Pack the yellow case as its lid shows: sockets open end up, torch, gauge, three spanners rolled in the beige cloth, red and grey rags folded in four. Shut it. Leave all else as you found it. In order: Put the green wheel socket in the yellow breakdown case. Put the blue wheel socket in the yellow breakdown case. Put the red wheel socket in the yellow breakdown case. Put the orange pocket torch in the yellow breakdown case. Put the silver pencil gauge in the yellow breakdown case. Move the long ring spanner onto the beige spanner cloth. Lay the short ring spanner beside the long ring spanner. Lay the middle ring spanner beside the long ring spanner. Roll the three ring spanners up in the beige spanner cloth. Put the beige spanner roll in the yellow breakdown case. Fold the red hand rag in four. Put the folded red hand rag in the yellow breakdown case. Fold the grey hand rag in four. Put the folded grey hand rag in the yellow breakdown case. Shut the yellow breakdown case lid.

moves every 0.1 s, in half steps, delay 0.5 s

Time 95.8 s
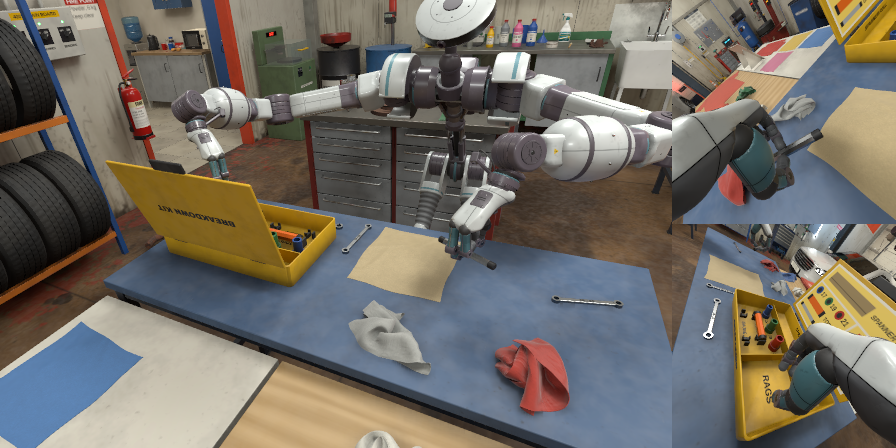C531 R397628543500600500546500411036t522530653i530586655m506587655e435603656 L562638435500600500579500562002t525459634i527428635m509445580e696594480

L416492565501508502500e424500482
L417492566501508502500e421500484
L416492565500508500500e419496485
L417494566500508500500e416496488
L417492566498508501500e414498492
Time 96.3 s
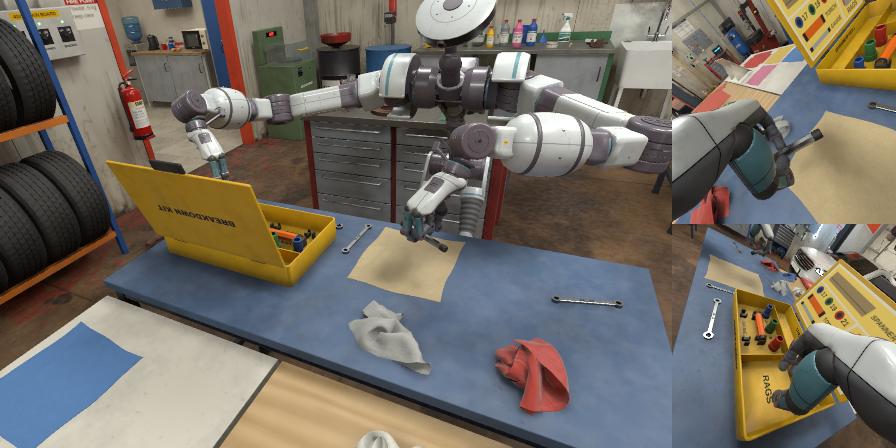C531 R397627543500600500546500411036t522530653i530586655m506587655e435603656 L541635452500600500583500555002t525459634i527428635m509445580e680594474

L417492566498508501500e414496494
L417498566501508502500e416498498
L417504566501508502500e411502501
L417508566500506500500e409506505
L417514566500506500500e407508509
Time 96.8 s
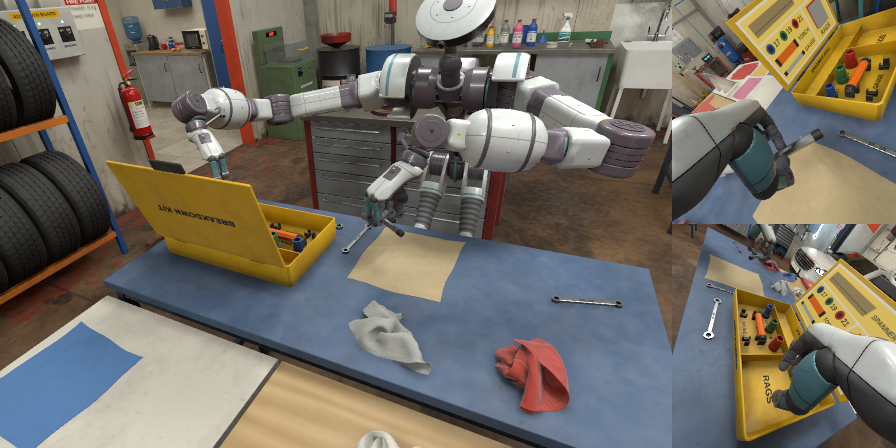C531 R397628543500600500546500411036t522530653i530586655m506587655e435603656 L518633471500600500587500549002t525459634i527428635m509445580e655593470

L417514566498506501500e410506512
L419516565500506503500e412506516
L423516564500506503500e416506518
L429516558500506500500
L443522547500504500500
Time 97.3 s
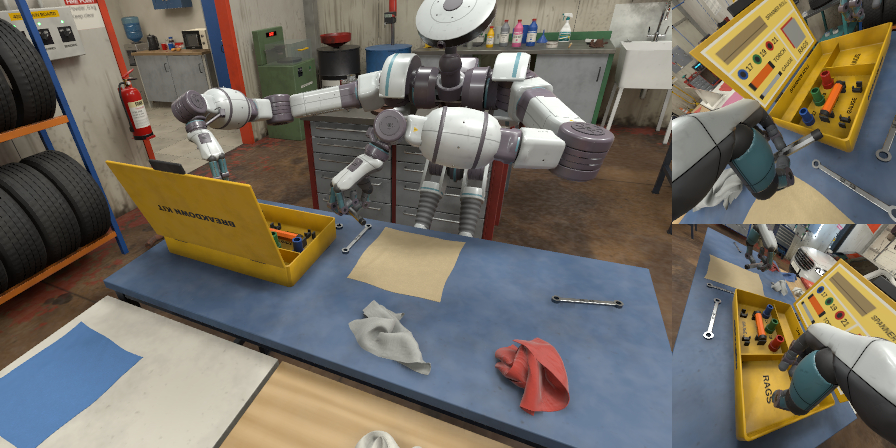C531 R397627543500600500546500411036t522530653i530586655m506587655e435603656 L496634488501600500590499543002t525459634i527428635m509445580e632593470

L459526533
L481532514
L494532505
L500532500
L500530500
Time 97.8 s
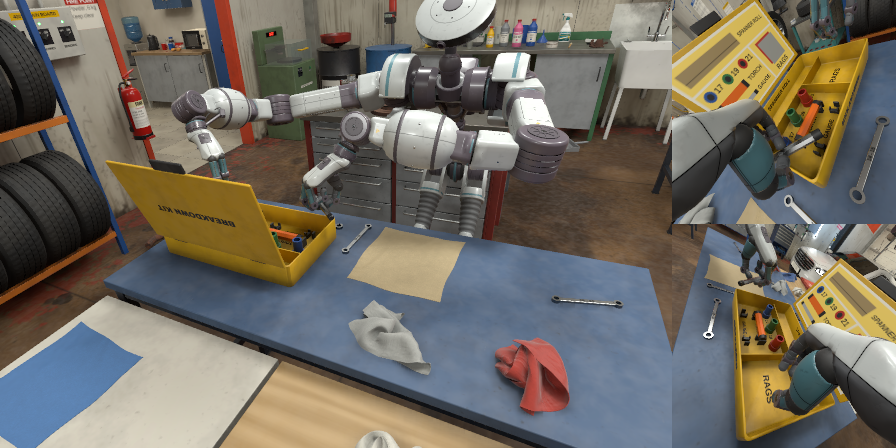C531 R397628543500600500546500411036t522530653i530586655m506587655e435603656 L479638502501600500592499539002t525459634i527428635m509445580e615595474

L500522500e503506500
L500514500
hold
hold
L500500500
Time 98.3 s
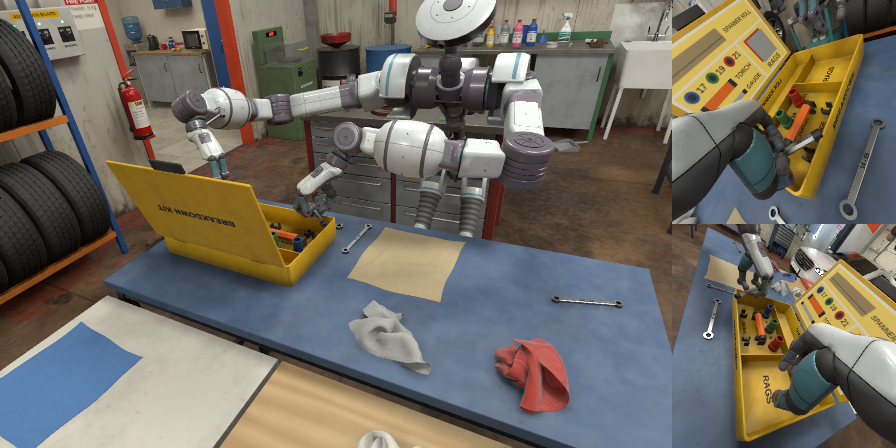C531 R397627543500600500546500411036t522530653i530586655m506587655e435603656 L475647505500600500592500539002t525459634i527428635m509445580e609601476

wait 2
L501500502
L504502502
L504504502
L504506502
L502508503
